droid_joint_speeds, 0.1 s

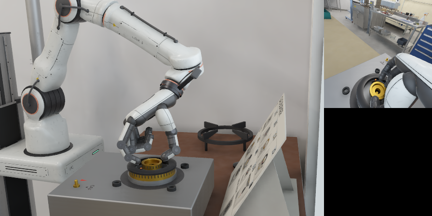R joints 7 23 96 -70 98 129, 565 -243 138, 21 -31 -93, -82 -58 1, 31, tips 22 31 158, 22 104 160, 9 62 104, -14 60 89, -30 54 81. Torso joints 439. Base. Camera 950 -1118 514, -36 90 -24, 93 36 -4

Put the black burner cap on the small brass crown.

[-0.12, -0.06, -0.13, -0.07, 0.29, -0.17, 0.76, 0.000, 0.000, 0.000, 0.000, 0.000, 0.000, 0.000, 0.000, 0.000, 0.000, 0.000, 0.000, 0.000, 0.000, 0.000, 0.000, 0.000, 0.000, 0.00]
